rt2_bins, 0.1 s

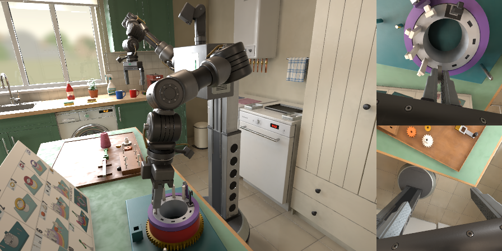R 372 -228 346, 0 0 -100, 50 -87 0, 110. L 586 583 116, 17 -3 -99, 18 98 0, 8. Base. Camera 743 1053 482, -47 -83 -31, -86 50 -4

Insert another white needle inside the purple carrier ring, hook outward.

0 128 128 128 128 128 128 0 128 128 127 128 128 128 202 128 128 128
